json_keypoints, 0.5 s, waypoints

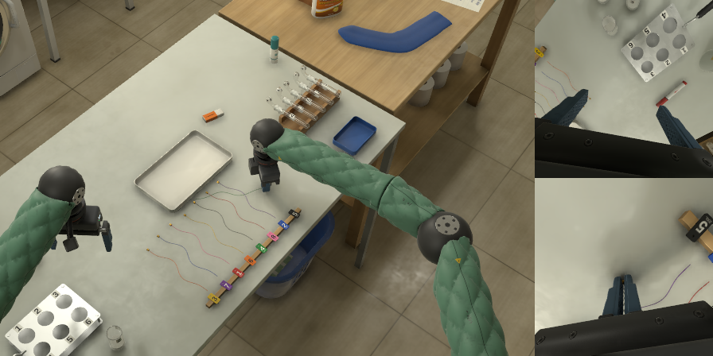R 929 209 12, 0 -1 -100, -97 -25 0, 4. L 594 610 225, 0 0 -100, 0 100 0, 110. Camera -207 227 1559, 60 -1 -80, 3 -100 3
{"right": {"points": [928.9, 209.5, 132.2, 940.8, 211.8, 12.2, 917.2, 205.7, 12.2]}, "left": {"points": [594.3, 609.8, 344.7, 594.2, 674.6, 224.6, 594.0, 544.6, 224.8]}}

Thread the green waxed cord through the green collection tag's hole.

{"right": {"points": [960.2, 107.7, 137.7, 969.5, 110.5, 17.7, 950.3, 104.7, 17.7]}, "left": {"points": [623.3, 523.8, 344.0, 635.6, 566.0, 223.3, 598.4, 482.6, 224.9]}}
